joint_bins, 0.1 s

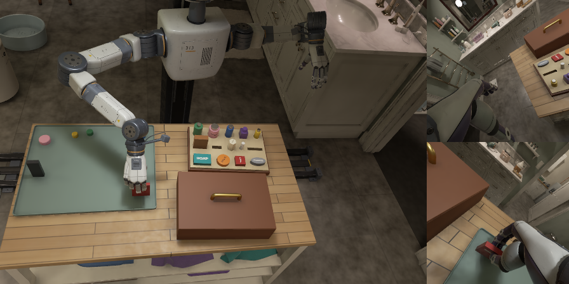R joints 107 62 -115 100 63 -56 61, 613 -358 70, 1 0 -100, 98 -21 1, 11, tips 15 31 124, 24 57 125, 7 57 126, -10 40 66, -21 39 59. L joints 94 88 -50 121 93 -97 33, 400 391 299, 0 0 -100, -100 0 0, 96, tips 15 12 123, 21 -106 124, 4 -106 125, -13 -107 122, -28 -104 102. Torso joints 621. Base. Camera 1244 -475 1153, -55 32 -77, 33 93 15

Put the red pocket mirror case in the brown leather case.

130 128 130 129 130 125 126 26 128 129 128 128 129 128 127 127 128 128 128 128 128 128 128 128 128 128 128 128 128 128 255 128 128 128 128 128 128 128 128 128 128 128 128 128 128 128 128 128 128 128
